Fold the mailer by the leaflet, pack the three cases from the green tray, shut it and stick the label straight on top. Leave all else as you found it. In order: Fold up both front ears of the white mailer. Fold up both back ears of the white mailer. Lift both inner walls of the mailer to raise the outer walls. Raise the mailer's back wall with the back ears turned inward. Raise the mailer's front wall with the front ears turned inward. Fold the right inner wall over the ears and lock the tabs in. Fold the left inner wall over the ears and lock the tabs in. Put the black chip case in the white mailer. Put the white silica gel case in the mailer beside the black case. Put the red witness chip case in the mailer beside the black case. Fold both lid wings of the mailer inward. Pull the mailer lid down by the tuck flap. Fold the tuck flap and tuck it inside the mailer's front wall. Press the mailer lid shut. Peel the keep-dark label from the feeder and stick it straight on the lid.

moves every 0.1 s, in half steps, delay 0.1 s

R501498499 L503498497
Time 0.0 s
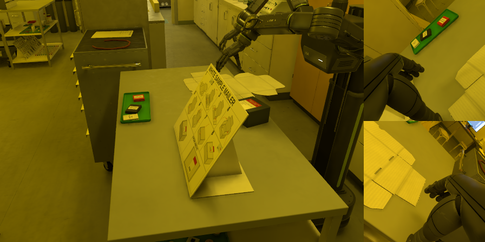C529 R569622676500600500402500483081t513490603i518589604m503590605r489590602l476588586e646531702 L551608559500600500598500517081t513510603i518411604m503410605r489410602l476412586e621552503

Lm500501500
Li498500500m500516499r500509501l500502501
Li497500500m500537488r500536496l502520506
R504498499 Li496500500m501547468r502554473l505545497
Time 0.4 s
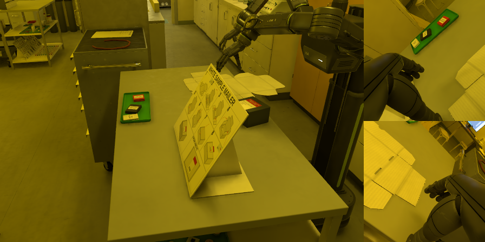C529 R569622676500600500401500483081t513490603i518589604m503590605r489590602l476588586e646531702 L551608558500600500598500517081t513510603i517411604m503420605r489415603l476414587e621552503

Li497500500m502536463r502544457l506552473
L503500500m501516473r502521462l504533460
Li499500500m501504488l502511468
Lm500501494l500500488
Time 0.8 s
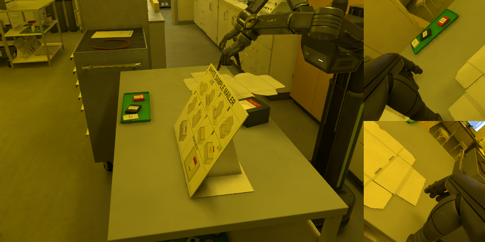C529 R569622676500600500402500483081t513490603i518589604m503590605r489590602l476588586e646531702 L551608559500600500598500517061t513510603i513411604m505463567r491467561l482468558e621552503

Li500501500m500500496r500499495l500499496
L515500486498508504500t500494501i500506501m500500497
L536504469494522508500t500491500i500511497
L557508452493534513500t500488495i500514490
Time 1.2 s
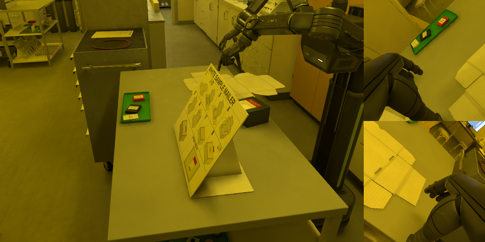C529 R569622676500600500402500483081t513490603i518589604m503590605r489590602l476588586e646531702 L552609558499600499599501515055t513507604i513416605m505463563r491466556l482467551e621552502

L567512445491538514500t500487488i500513487
L569514445490540515500t500489487i500510490
L568512447488540514500t500490491i500503495
L567512448488540514500t500496496i500503499e583528427
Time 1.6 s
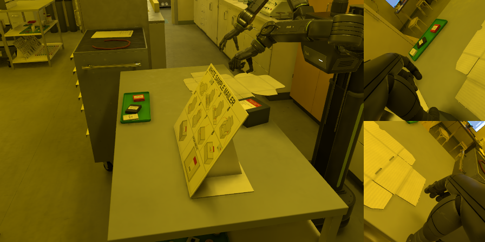C529 R569622676500600500402500483081t513490603i518589604m503590605r489590602l476588586e646531702 L563611548489599494599510491031t513492593i513432592m505463562r491466555l482467550e632555489

L567512445490540512500t500497499e591532430
L567514445491540514500t500497500i500503500e598536435
L568514444491540514500t501493499i501506499m500500498r500500498l500500498
L568514444488540514500t500499500i500500499m500501500r500501500l500501500
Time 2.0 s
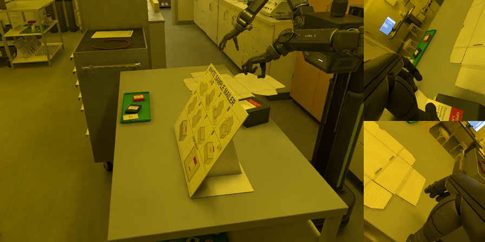C529 R569622676500600500402500483081t513490603i518589604m503590605r489590602l476588586e646531702 L574613539478597492593518467025t513487591i513435591m505463562r491466555l482467550e648561476

L567514445488540514500i500499500m500500501r500500501
L565512447488542514500m500500501r500500501
L565514447490540512500
L567512445491540514500
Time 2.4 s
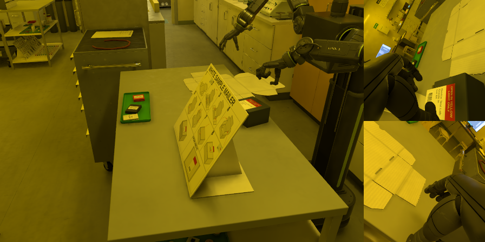C529 R569622676500600500402500483081t513490603i518589604m503590605r489590602l476588586e646531702 L585615529468594492579522443024t513486591i513435591m505463562r492466556l482468550e668571468

L565512444490540515500
L552510456491532511500
L530506474
L510502490499508501500
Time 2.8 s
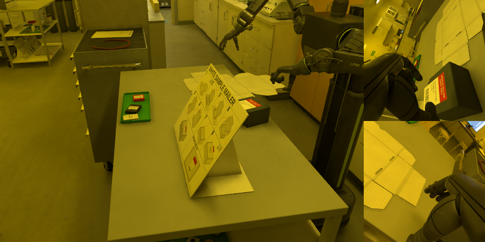C529 R569621676500600500402500483081t513490603i518589604m503590605r489590602l476588586e646531702 L595617521458591495563525426025t513486591i513435591m505463562r492466555l482468550e689585467

L501500499
hold
hold
hold
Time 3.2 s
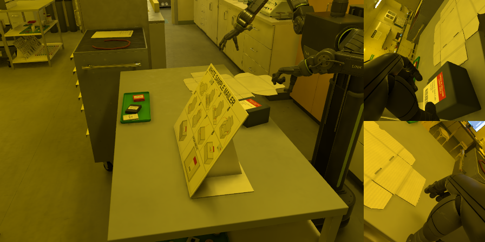C529 R569622676500600500402500483081t513490603i518589604m503590605r489590602l476588586e646531702 L595617520458591495562525425025t513486591i513435591m505463562r492466555l482468550e691586467

hold
hold
L503498500
hold
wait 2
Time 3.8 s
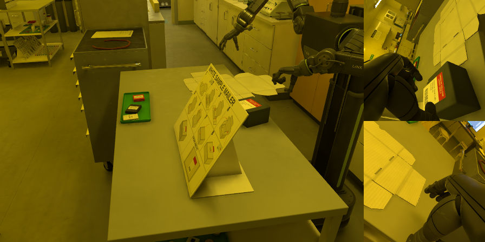C529 R569622676500600500402500483081t513490603i518589604m503590605r489590602l476588586e646531702 L596617520458591495562525425025t513486591i513435591m505463562r492466555l482468550e691586467

hold
R501498504
R501496513500502503500e512514513
R501494524498504504500e523528528
R500496533496506504500e534546542
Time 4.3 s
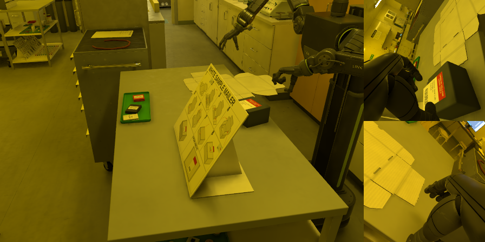C529 R569621677499600500401499483081t513490603i518589604m503590605r489590602l476588586e646531703 L596617520458591495562525425025t513486591i513435591m505463562r492466555l482468550e691586467

R503500538494504503500e538560552
R503506535492502500500e539580559
R504514521487496495500e536598562
R501522499483486494500e522616559
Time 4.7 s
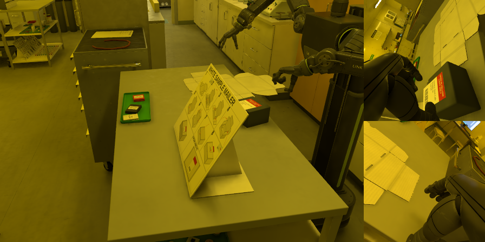C529 R569621683498600495401498486081t513490603i518589604m503590605r489590602l476588586e653541711 L596617520458591495562525425025t513486591i513435591m505463562r492466555l482468550e691586467

R499526470479472492500e506628553
R495524436476456495500e485636542
R490514402475440496500e457632527 L503500500
R488498374476424501500e428622511
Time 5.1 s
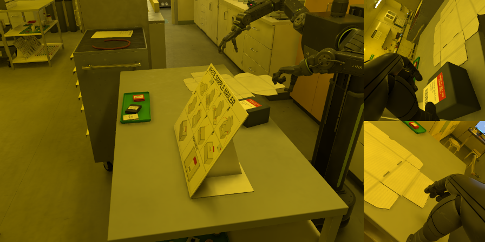C529 R568626677504598483405498468081t513490603i518589604m503590605r489590602l476588586e655563721 L596617520458591495562525425025t513486591i513435591m505463562r492466555l482468550e691586467

R490478355479410506500
R496458344480402514500e390582477 Le499500499
R504440345482396519500e382554463 Le499500499
R514428352485396525500e380526454
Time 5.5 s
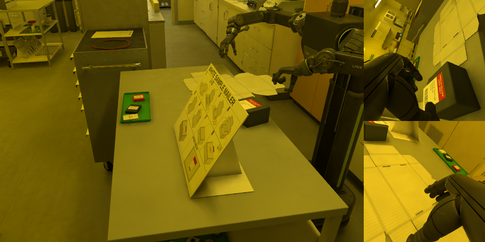C529 R567622651513596475436488424081t513490603i518589604m503590605r489590602l476588586e640583721 L596617520458591495562524425025t513486591i513435591m505463562r492466555l482468550e691586467

R524422368489400529500e387500447 Le499498499
R529422388492408529500e400482446
R531428408496418528500e417468447 Le499494499
R529438429496432525500e433464453 Le499496499
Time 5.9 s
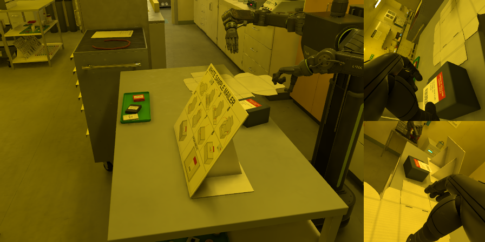C529 R571609628511597477493477403081t513490603i518589604m503590605r489590602l476588586e620585712 L596617520458591495562525425025t513486591i513435591m505463562r492466555l482468550e692586467

R526450448497446520500e452464460
R521464467498462513500
R513480482500478508500
R507490493
